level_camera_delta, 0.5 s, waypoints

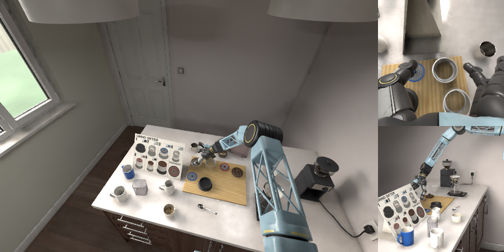R 61 1024 847, -59 76 25, 40 1 92, 112, tips 0 -69 176, 30 125 157, 0 67 178, -30 125 157. Base. Camera 1155, 0 64 77, 100 0 0

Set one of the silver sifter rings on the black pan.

R497504506501501500501t500500500i500501500m500500500r500501500 B500500500
